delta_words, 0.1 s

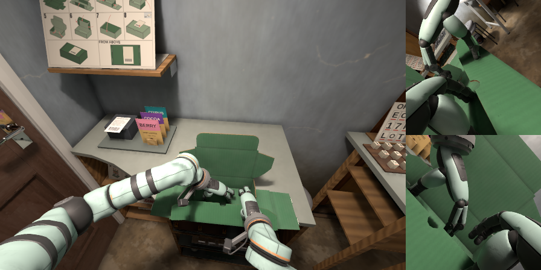R 118 524 257, 2 91 42, 4 -42 91, 53, tips 12 2 104, 17 68 105, 4 68 105. L 39 554 294, 2 99 13, -100 1 6, 75, tips 12 4 104, 18 -83 106, 4 -84 105. Base. Head 8 34. Camera 1368, -1 66 75, 100 2 0

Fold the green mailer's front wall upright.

R left 2 down 7 away 5 tipaway 1 close 15t509511501i500499500 L left 1 down 11 tipnear 1 ccw 1 close 15t514493501i500501500m500500500
